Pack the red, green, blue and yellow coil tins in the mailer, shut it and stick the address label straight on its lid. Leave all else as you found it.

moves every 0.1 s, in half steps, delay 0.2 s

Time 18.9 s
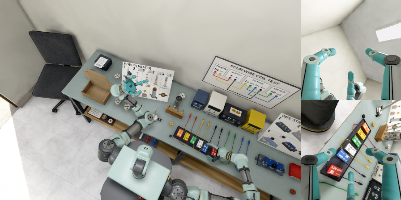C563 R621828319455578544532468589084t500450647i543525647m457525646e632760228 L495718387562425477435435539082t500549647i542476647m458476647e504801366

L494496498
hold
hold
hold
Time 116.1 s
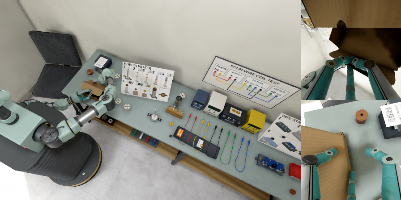C563 R409836467455585528585531542079t500452647i542524647m461527646e441769382 L394825435589484544465539585000t500503646i505495645m491493646e273846408

hold
Rm493493500
R495500497499500502500m493492500
hold
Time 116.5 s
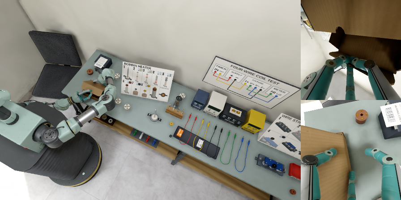C563 R409836467455585528585531542080t500452647i542524647m461527647e441769382 L395827436589483543466539586000t500503646i505496645m492492645e273846407

Rm492491500
L504508505492496504500t500483489i480512484m521514485
R496502495497500501500m492491499 L504512505483492508500t500499500i499500500m501500500
R495502494m492491499 L504516505475488512500t500502500i501499500m499500500
R495502494498500499500m492491499 L505518503471486514500t500503500i502499500m498500500
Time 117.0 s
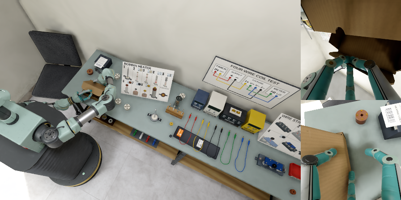C563 R409836467455585528585531543080t500452647i542524647m460526647e441769382 L395827436588484544465540585000t500503646i506496646m491492646e273846407

Rm491493500 L504516501470484516500t500500499i499501499m501503499
R495500494500498500500 L504516498469482517500t500500499i500500499m502504498
L502514494468482519500t500510500i507495500m497503498
R495502494 L501514496469482520500t500516500i514491500m492501498
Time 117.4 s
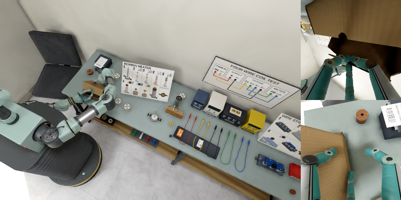C563 R409836467456585528585530543079t500452647i542524647m459523646e441769382 L395830437585497552456549575009t500507647i509495646m485485648e276847407

R495502494497500501500m491494500 L501510496474484516500i515490500m492502497e540500491
L499506497484490513500i508496501m494503498e526492515
Rm491496500 Li501500500m496505498e513482538
L499502502491494506500t500504500i500500501m495505499
